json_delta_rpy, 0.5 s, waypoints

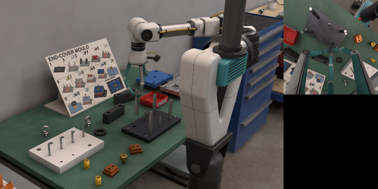R 503 -297 1022, 0 0 -100, 0 100 0, 10, tips 0 -11 198, 11 7 199, -9 6 199. Base. Camera -439 925 1735, 54 -73 -42, -79 -61 3

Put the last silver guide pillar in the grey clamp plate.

{"arm": {"position": {"x": -2.1, "y": -6.2, "z": -39.1}, "rotation": {"roll": -0.2, "pitch": 0.1, "yaw": 0.0}, "grip": 0.00, "thumb": {"thumb_x": 0.0, "thumb_y": 14.7, "thumb_z": -5.7}, "index": {"index_x": -19.3, "index_y": -12.6, "index_z": -9.0}, "middle": {"middle_x": 19.6, "middle_y": -12.0, "middle_z": -8.9}}}
